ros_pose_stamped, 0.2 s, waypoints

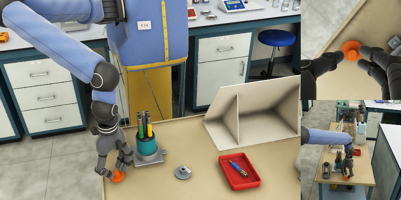R 811 -315 842, 0 0 -100, -59 81 0, 27, tips 0 -25 176, 15 25 178, -15 25 177. Camera 1529 -311 1584, -82 16 -55, 22 97 -6
pose: {position: {x: 0.8111, y: -0.3148, z: 0.8417}, orientation: {x: -0.311, y: 0.950, z: -0.001, w: 0.001}}
gripper: {position: 0.0273}
thumb: {thumb_x: 0.0000, thumb_y: -0.0249, thumb_z: 0.1757}
index: {index_x: 0.0152, index_y: 0.0248, index_z: 0.1776}
middle: {middle_x: -0.0152, middle_y: 0.0251, middle_z: 0.1773}

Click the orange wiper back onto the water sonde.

pose: {position: {x: 0.8112, y: -0.3154, z: 0.8279}, orientation: {x: -0.311, y: 0.950, z: -0.001, w: 0.003}}
gripper: {position: 0.0301}
thumb: {thumb_x: 0.0000, thumb_y: -0.0273, thumb_z: 0.1764}
index: {index_x: 0.0152, index_y: 0.0249, index_z: 0.1780}
middle: {middle_x: -0.0152, middle_y: 0.0255, middle_z: 0.1777}
